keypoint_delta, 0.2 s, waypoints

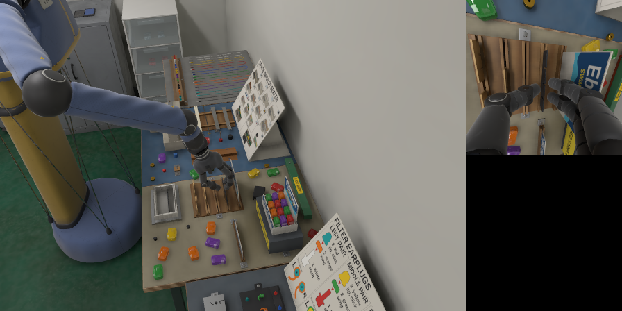R -85 1121 1076, 32 95 6, 93 -33 18, 13, tips 0 -19 177, 15 17 178, -15 17 178. Base. Camera 1188, -2 67 74, 100 3 0

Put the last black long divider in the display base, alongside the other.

R503507500503499501495502500t500500500i500500500m500500500 B500500500
